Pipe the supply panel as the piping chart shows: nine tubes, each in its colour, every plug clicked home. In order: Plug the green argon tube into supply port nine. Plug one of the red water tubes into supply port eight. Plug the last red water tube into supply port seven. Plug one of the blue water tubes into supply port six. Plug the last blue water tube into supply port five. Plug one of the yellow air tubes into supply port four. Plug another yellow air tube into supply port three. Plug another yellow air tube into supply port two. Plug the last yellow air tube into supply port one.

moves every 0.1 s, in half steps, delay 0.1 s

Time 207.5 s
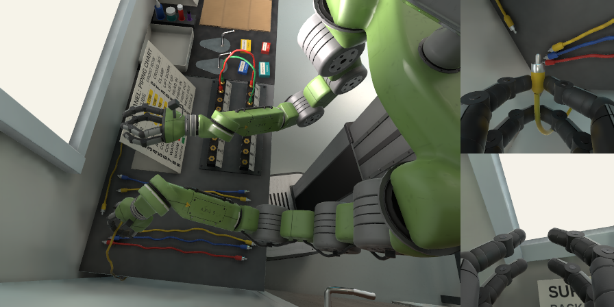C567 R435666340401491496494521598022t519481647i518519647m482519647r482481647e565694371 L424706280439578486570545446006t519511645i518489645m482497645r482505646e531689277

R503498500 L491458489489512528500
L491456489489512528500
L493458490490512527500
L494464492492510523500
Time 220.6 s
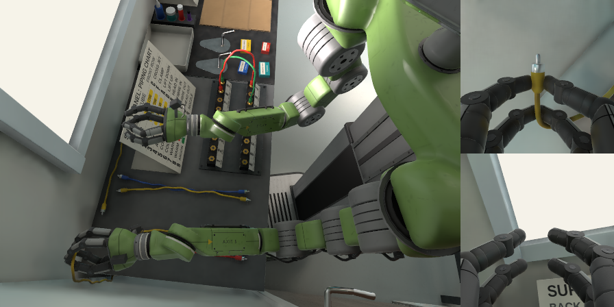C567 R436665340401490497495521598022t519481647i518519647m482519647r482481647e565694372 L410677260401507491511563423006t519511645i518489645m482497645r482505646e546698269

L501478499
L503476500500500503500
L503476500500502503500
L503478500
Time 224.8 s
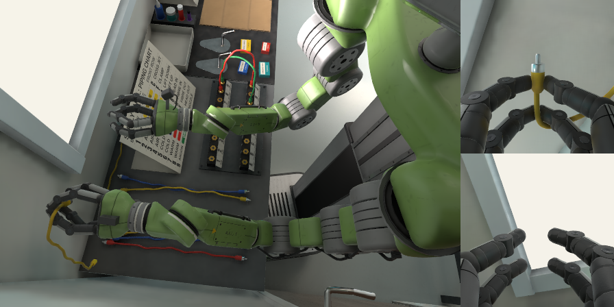C567 R431651339401483499495527596022t519481647i518519647m482519647r482481647e557693368 L416642281401499514487544411006t519511645i518489645m482497645r482505646e537692271

R503498500 L504498501
hold
hold
hold
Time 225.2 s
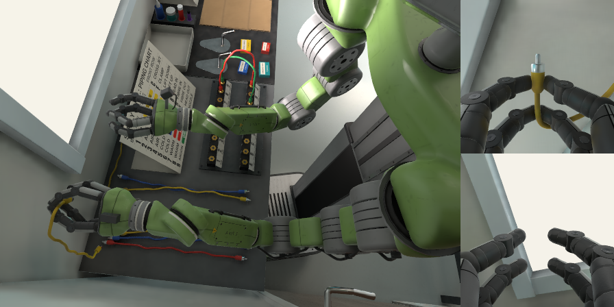C567 R431650339401483499495527596022t519481647i518519647m482519647r482481647e557693368 L416642282401499515486544411006t519511645i518489645m482497645r482505646e537692271

B499500499
B491502490
B476505474
B461508458
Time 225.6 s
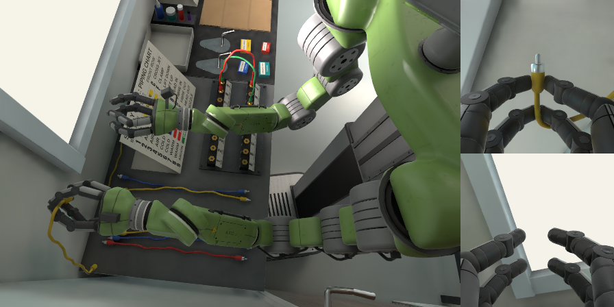C567 R432650340401484500496527596022t519481647i518519647m482519647r482481647e559693368 L416642283401499516485544411006t519511645i518489645m482497645r482505646e538692271

B452510448
B450511446
B455510452
B467507465
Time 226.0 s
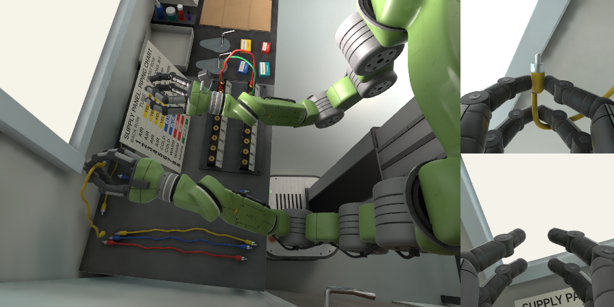C567 R456649359402483513508527596022t519481647i518519647m482519647r482481647e584693369 L433641304404498529473543414006t519511645i518489645m482497645r482505646e550692276

B485503483
hold
hold
hold
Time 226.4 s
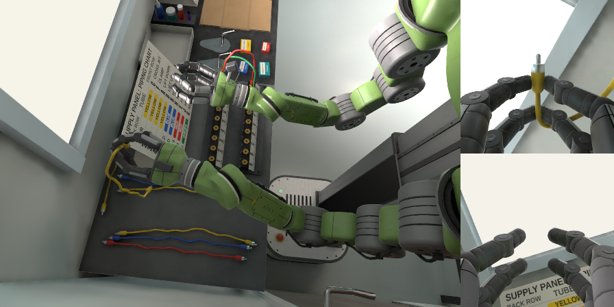C567 R468649365403483520515527595022t519481647i518519647m482519647r482481647e595693368 L441641313406499535468544416006t519511645i518489645m482497645r482505646e555692278

hold
hold
hold
hold
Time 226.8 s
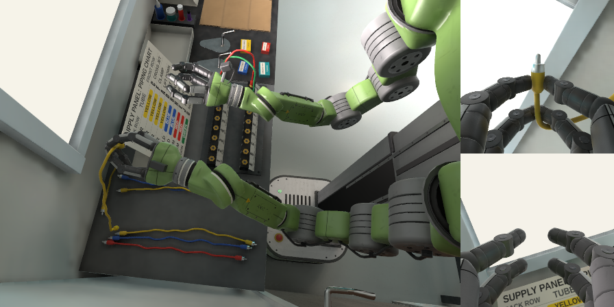C567 R466650366403483520515527595022t519481647i518519647m482519647r482481647e595693368 L439642313406499535468544416006t519511645i518489645m482497645r482505646e555692277

hold
hold
hold
hold
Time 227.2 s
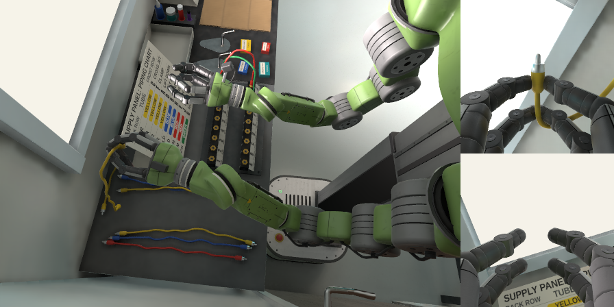C567 R466650366403483520515527595022t519481647i518519647m482519647r482481647e595693368 L439642313406499535468544416006t519511645i518489645m482497645r482505646e555692277

hold
R507504500 L498502499498510499500
R507512500 L487508499498522496500
R508518503501498498500 L482508495498530496500
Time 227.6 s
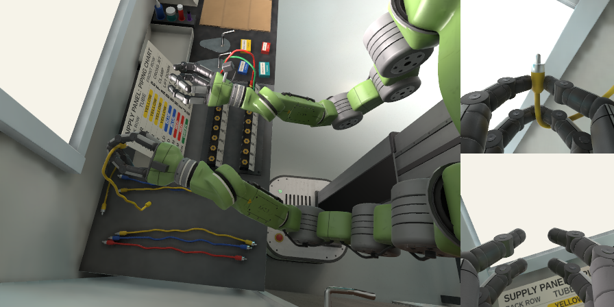C567 R467650366403483520515527595022t519481647i518519647m482519647r482481647e596693368 L439642313407499538466543417006t519511645i518489645m482497645r482505646e555692277

R508518503 L482506495499534497500
R509516501500498500500 L484502495503536495500
R510514499500498500500 L484500495504536493500
R507514500 L484500495505534492500
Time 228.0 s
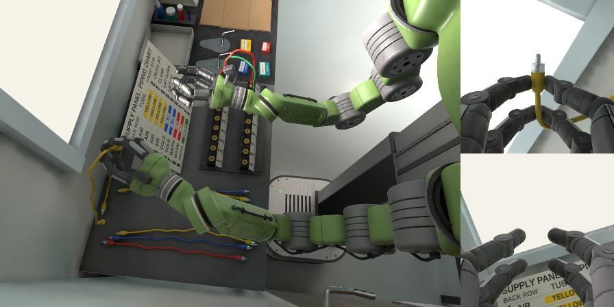C567 R468654366403484518514527595022t519481647i518519647m482519647r482481647e599694369 L435644313418502558449545427006t519511645i518489645m482497645r482505646e548689273

R504512500501500498500 L484502495508532491500
R504510500 L487498494508528491500
R504508500 L492496495507522493500
R504502500500498500500 L497494498503512495500
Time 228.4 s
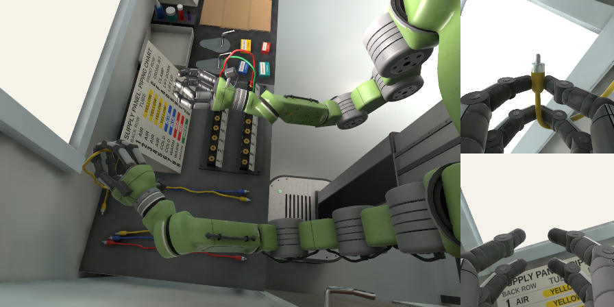C567 R469657366403485518514526596022t519481647i518519647m482519647r482481647e600694369 L432645312434503575437552442006t519511645i518489645m482497645r482505646e538684268

hold
L504498500500502500500
hold
hold
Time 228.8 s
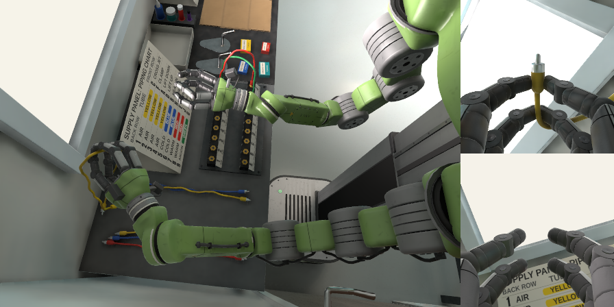C567 R469658366403485517513526596022t519481647i518519647m482519647r482481647e601694369 L431644312438503579435554447006t519511645i518489645m482497645r482505646e536682267

R500500500
L502498501
hold
L503498502
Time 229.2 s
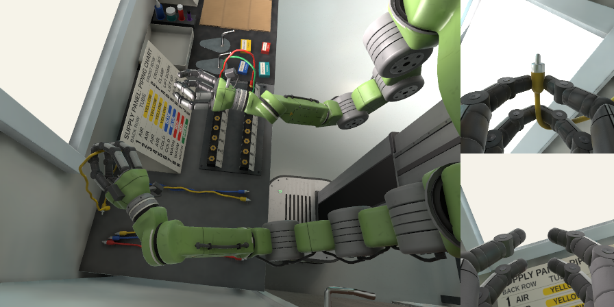C567 R469658366403485517513526596022t519481647i518519647m482519647r482481647e601694369 L431644312438503579435554447006t519511645i518489645m482497645r482505646e536682267

L503498502
L503498502
hold
hold
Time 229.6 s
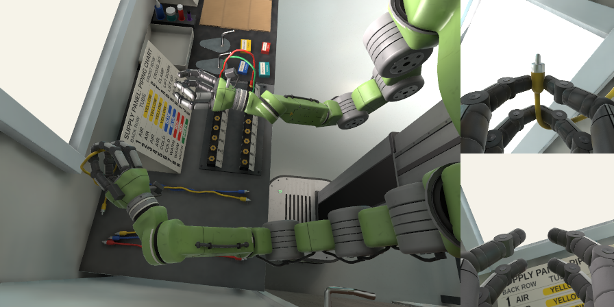C567 R469658366403485517513526596022t519481647i518519647m482519647r482481647e601694369 L431644312438503579435554447006t519511645i518489645m482497645r482505646e536682267

hold
hold
hold
hold
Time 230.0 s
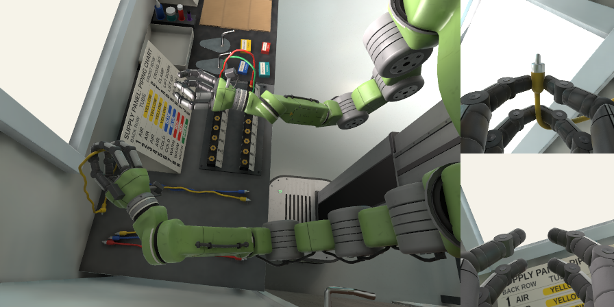C567 R469658366403485517513526596022t519481647i518519647m482519647r482481647e601694369 L431644312438503579435554447006t519511645i518489645m482497645r482505646e536682267

hold
hold
hold
hold
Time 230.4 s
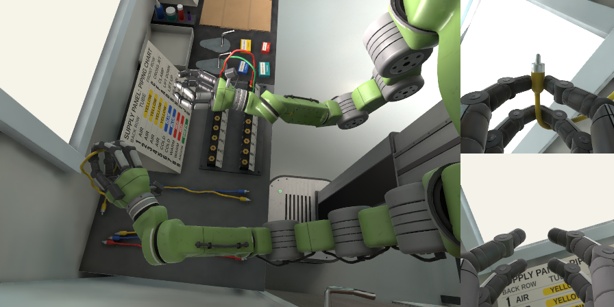C567 R469658366403485517513526596022t519481647i518519647m482519647r482481647e601694369 L431644312438503579435554447006t519511645i518489645m482497645r482505646e536682267

hold
hold
hold
hold
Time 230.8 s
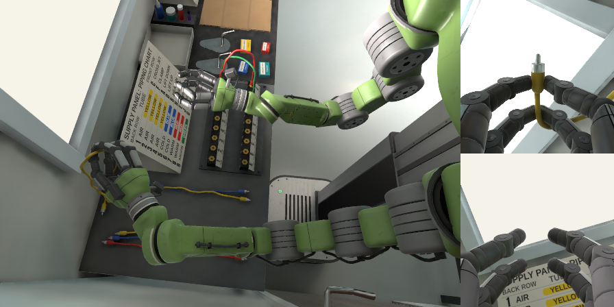C567 R469658366403485517513526596022t519481647i518519647m482519647r482481647e601694369 L431644312438503579435554447006t519511645i518489645m482497645r482505646e536682267

hold
hold
hold
hold
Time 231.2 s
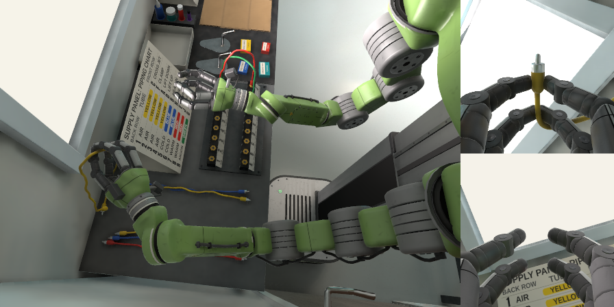C567 R469658366403485517513526596022t519481647i518519647m482519647r482481647e601694369 L431644312438503579435554447006t519511645i518489645m482497645r482505646e536682267

hold
hold
hold
hold
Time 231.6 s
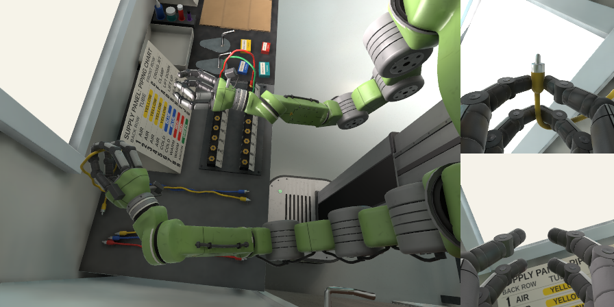C567 R469658366403485517513526596022t519481647i518519647m482519647r482481647e601694369 L431644312438503579435554447006t519511645i518489645m482497645r482505646e536682267

hold
hold
hold
hold
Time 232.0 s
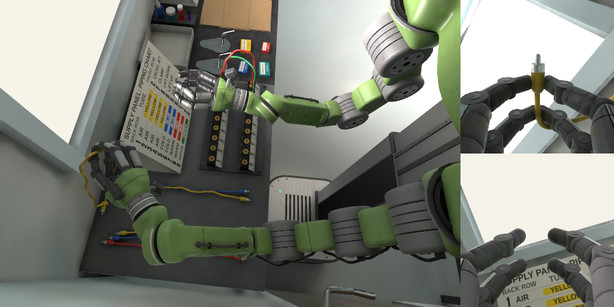C567 R469658366403485517513526596022t519481647i518519647m482519647r482481647e601694369 L431644312438503579435554447006t519511645i518489645m482497645r482505646e536682267

hold
hold
hold
hold
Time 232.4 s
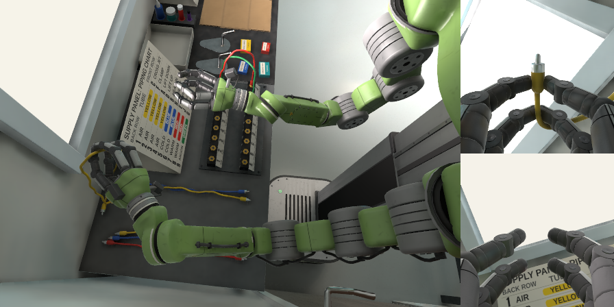C567 R469658366403485517513526596022t519481647i518519647m482519647r482481647e601694369 L431644312438503579435554447006t519511645i518489645m482497645r482505646e536682267

hold
hold
hold
hold
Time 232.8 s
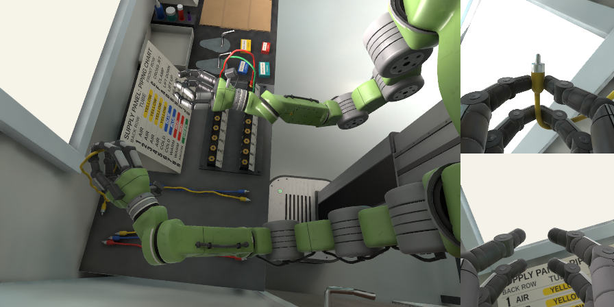C567 R469658366403485517513526596022t519481647i518519647m482519647r482481647e601694369 L431644312438503579435554447006t519511645i518489645m482497645r482505646e536682267

hold
hold
hold
hold
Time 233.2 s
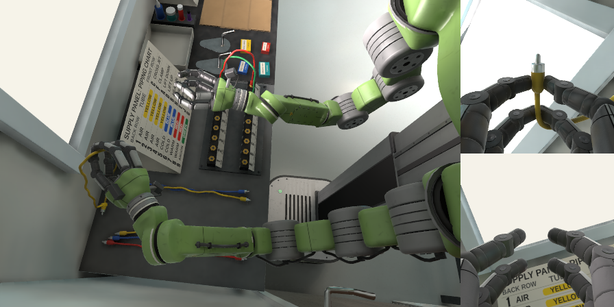C567 R469658366403485517513526596022t519481647i518519647m482519647r482481647e601694369 L431644312438503579435554447006t519511645i518489645m482497645r482505646e536682267

hold
hold
hold
hold
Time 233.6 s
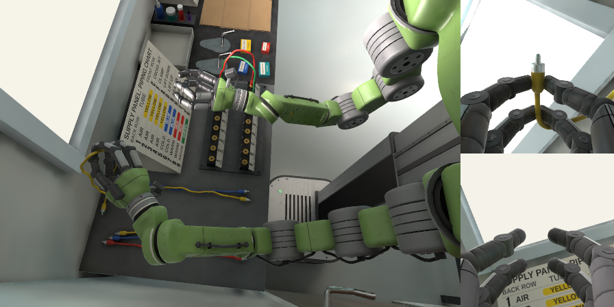C567 R469658366403485517513526596022t519481647i518519647m482519647r482481647e601694369 L431644312438503579435554447006t519511645i518489645m482497645r482505646e536682267

hold
hold
hold
hold
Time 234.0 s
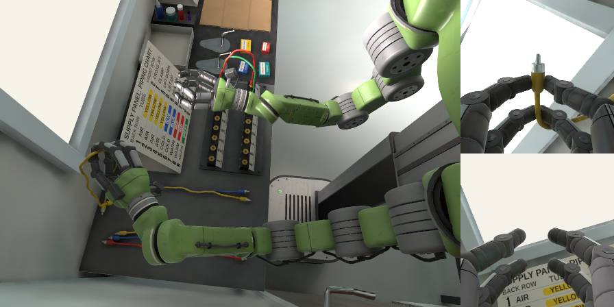C567 R469658366403485517513526596022t519481647i518519647m482519647r482481647e601694369 L431644312438503579435554447006t519511645i518489645m482497645r482505646e536682267

hold
hold
hold
hold
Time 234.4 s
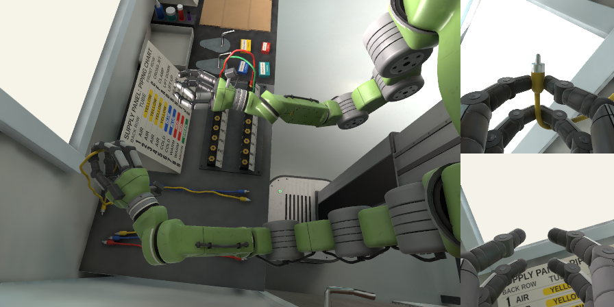C567 R469658366403485517513526596022t519481647i518519647m482519647r482481647e601694369 L431644312438503579435554447006t519511645i518489645m482497645r482505646e536682267

hold
L507498500
L525498497
L544504495499500497500
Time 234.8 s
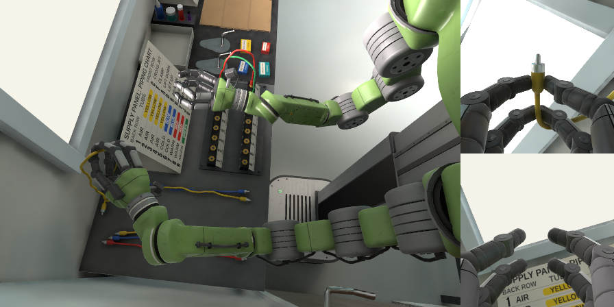C567 R469658366403485517513526596022t519481647i518519647m482519647r482481647e601694369 L432644312438503579435554447006t519511645i518489645m482497645r482505646e536682267

R501500498 L547524497498498496500
R500500500 L539544499494496494500
L530560498489494491500
L527562496487494487500
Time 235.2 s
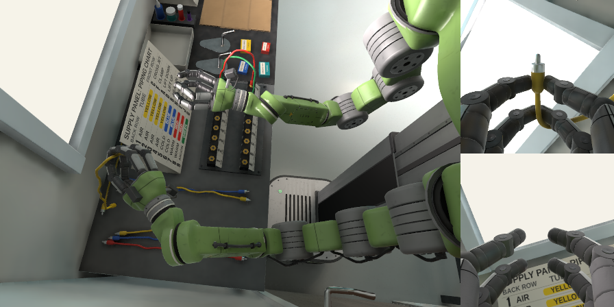C567 R468658366403485517513526596022t519481647i518519647m482519647r482481647e600694369 L440649311437506577438555445006t519511645i518489645m482497645r482505646e544687267

L536552488487498480500
L551542480487500475500
L558536476487502472500
R504498500498502499500 L558536476488502471500
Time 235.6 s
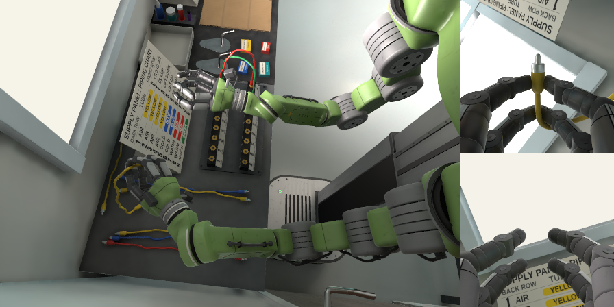C567 R468658366403485517513526596022t519481647i518519647m482519647r482481647e600694369 L447661309437522575447558438006t519511645i518489645m482497645r482505646e551690267

L556538479487502472500
R502498501500500500500 L554542482484502473500
L551546483483500475500
L550548482482500476500
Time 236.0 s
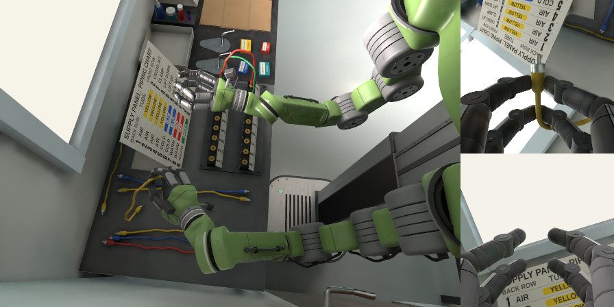C567 R468658366403485518513527595022t519481647i518519647m482519647r482481647e600694369 L459670304443540572458561433006t519511645i518489645m482497645r482505646e556691266

L550550482481500478500
R504498500 L549548484481498478500
L550550485481498478500
L550550485482498479500
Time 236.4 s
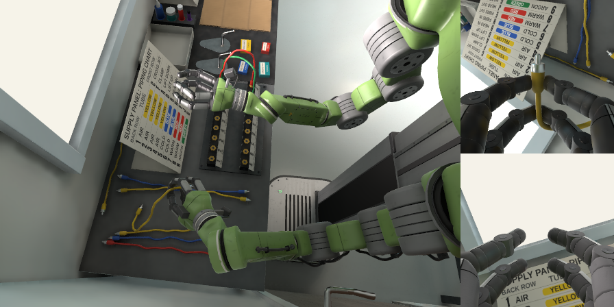C567 R468658366403485518513526596022t519481647i518519647m482519647r482481647e600694369 L469681300450558565469558425006t519511645i518489645m482497645r482505646e561692267

L549550486482500479500
L548550488482500479500
L549550491480500480500
L552550493480500480500
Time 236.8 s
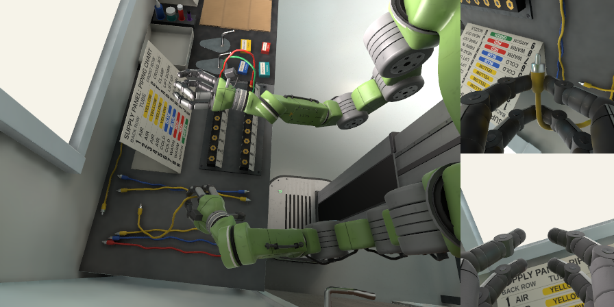C567 R468658366403485518513526596022t519481647i518519647m482519647r482481647e600694369 L480693297459572556478552417006t519511645i518489645m482497645r482505646e568692268

R503498502 L552548493477500480500
L555548492477500480500
L555548492476500482500
L554548490476500482500
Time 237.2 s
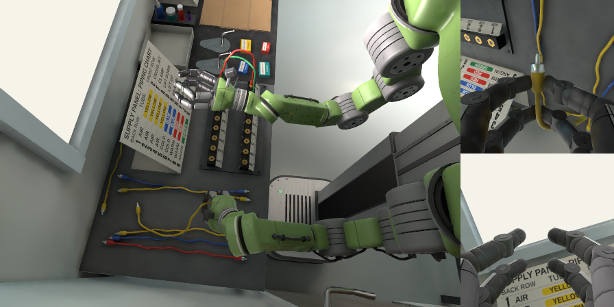C567 R469658366403485518513526596022t519481647i518519647m482519647r482481647e601694369 L491703295470585544485541410006t519511645i518489645m482497645r482505646e574692270

L553546489478500483500
R503498499 L553548489478502483500
L551552488478502483500
L548552488479502484500
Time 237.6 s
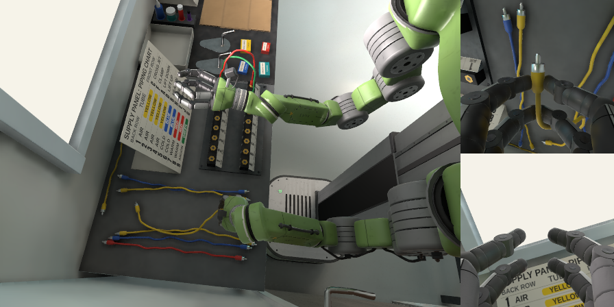C567 R469658366403485518513526596022t519481647i518519647m482519647r482481647e600694369 L502714292481594529489527404006t519511645i518489645m482497645r482505646e581692270

L543558492480502487500
L537562495479500489500
L530566498478500490500
L526566500479502491500
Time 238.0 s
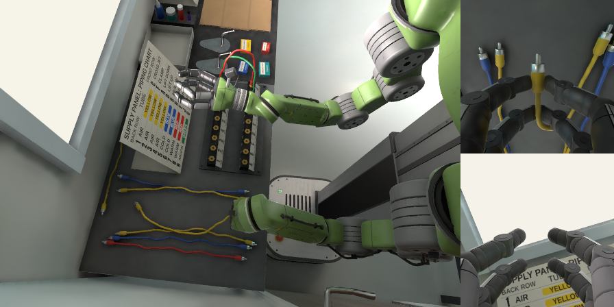C567 R469658366403485518513526596022t519481647i518519647m482519647r482481647e600694369 L511726290491599514490513401006t519511645i518489645m482497645r482505646e587694270

L521558501484502495500
L514544500488500497500
L507524500491500499500
R504498500
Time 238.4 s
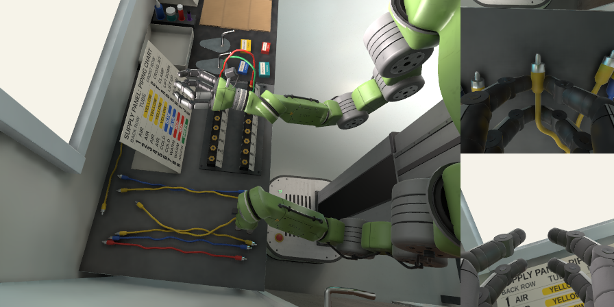C567 R469658366403485518513526596022t519481647i518519647m482519647r482481647e601694369 L515739290495600502490501401006t519511645i518489645m482497645r482505646e590697269

hold
L503498499
hold
hold
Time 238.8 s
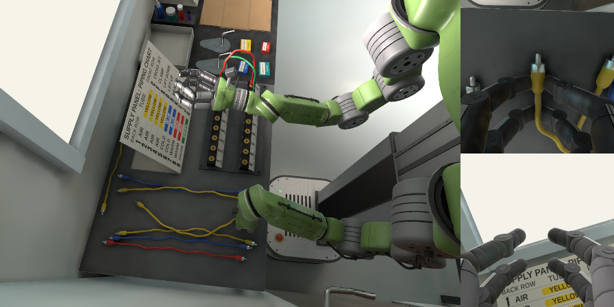C567 R469658366403485518513526596022t519481647i518519647m482519647r482481647e601694369 L515740290496600500489499401006t519511645i518489645m482497645r482505646e590697269

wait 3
Lt500470481i500542470m500540467r500459467
Lt500484491i500525486m500521485r500477485
Lt500501499i500501498m500495498r500503498
Lt499507501i500492501m500485501r500514501
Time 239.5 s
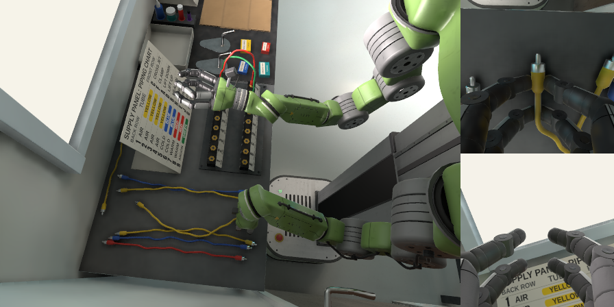C567 R469658366403485518513526596022t519481647i518519647m482519647r482481647e601694369 L515740290496600500489499401007t519512645i518489645m482496646r482505646e590697269

Lt499507502i500491502m500485502
Lt499507502i500491502m500489502
Lt500502501i500496501
Li500499500
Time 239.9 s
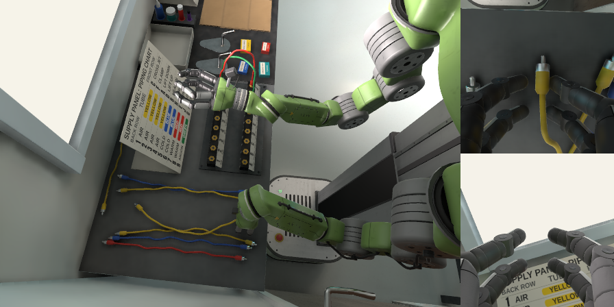C567 R469658366403485518513526596022t519481647i518519647m482519647r482481647e601694369 L516740290496600500489499401022t518519647i518481647m482482646r482518647e590697269

R499508494503498499500 L503488499i500501500
R494526484507494500500 L502466497502500501500
R486550470514488500500 L499446497
R480572456521480501500 L497432501501496503500
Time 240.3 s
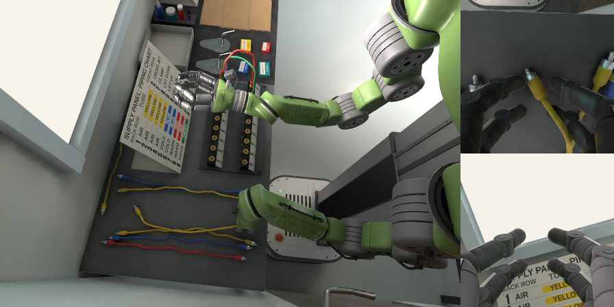C567 R468660365402485515512524596022t519481647i518519647m482519647r482481647e601694369 L516737289495600500489500401023t518519647i518480647m482481646r482519647e590696269

R476586449525476502500 L494436510501488506500e489468502
R474590448526474500500 L488454526500480507500e491470503
R474586452526472500500 L489472536499474509500e491476503
R477580459528470501500 L491480540498470511500
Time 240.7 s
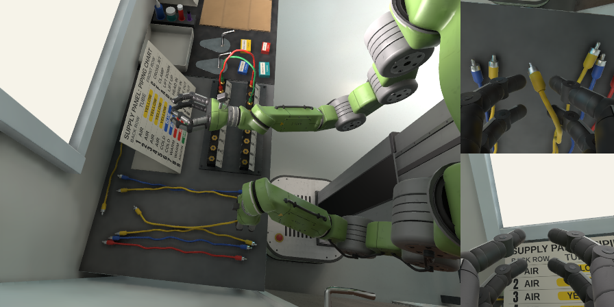C567 R463676355401483498497508600022t519481647i518519647m482519647r482481647e600697369 L514725292491600500497500400023t518519647i518481647m482481646r482519647e587690270

R481572466526468500500 L496482540498468511500
R487562472524468499500 L498484539500466512500
R490552479523468498500 L503486535500468512500
R493544486522468495500 L504490534500470512500
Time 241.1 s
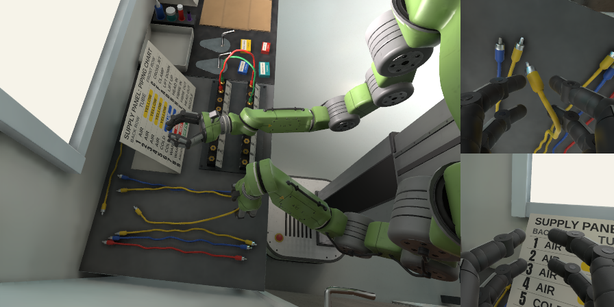C567 R458692347404486474475490596022t519481647i518519647m482519647r482481647e595696368 L512721300485599496520499402023t518519647i518481647m482481646r482519647e586688271

R494534491523468494500 L505492529501470510500
R495528497523468491500 L504494527501472510500
R499518502524468489500 L505496522502474511500
R502512504523470486500 L506496520503474509500
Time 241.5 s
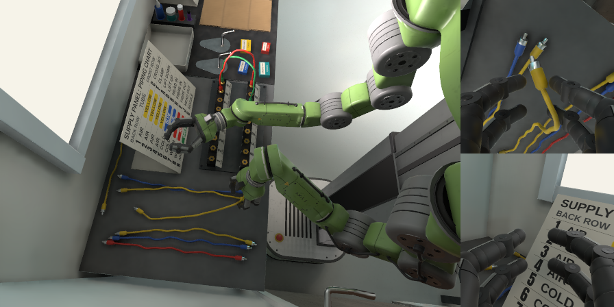C567 R457700344413495451454476585022t519481647i518519647m482519647r482481647e588693369 L512719306478597491541501409023t518519647i518481647m482481646r482519647e585687272

R506508506523470486500 L507498519503474509500
R509504508523472486500 L505498518503476509500
R511500509524472485500 L505500515505476508500
R514498511524472485500 L505500515505476508500
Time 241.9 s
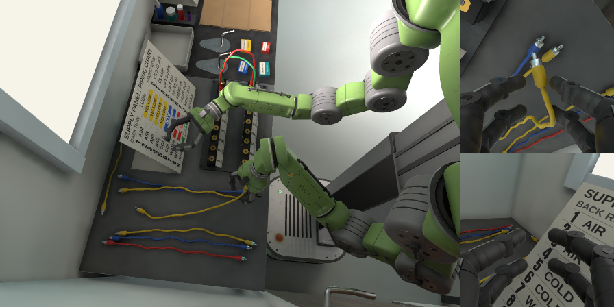C567 R458703344425512435435468569022t519481647i518519647m482519647r482481647e580689371 L513719310473596489557506418023t518519647i518481647m482481646r482519647e585687272

R516494513524472485500 L504502512505476508500
R521492516524472485500 L504502512506478506500
R524492518526472486500 L504502512506478506500
R528490520526474486500 L504502512506478506500
